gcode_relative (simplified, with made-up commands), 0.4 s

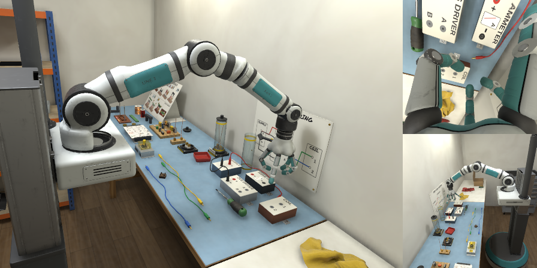R 740 -96 138, -1 2 -100, 81 -58 -2, 44, tips 0 -30 132, 113 -36 129, 18 24 132, -18 24 133, -111 -36 131. Base. Camera -39 -802 665, 47 80 -36, 87 -48 7

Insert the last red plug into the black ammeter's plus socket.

G91 G1 X14.5 Y2.0 Z-63.5 A0.3 B0.9 C-22.1 S44.0
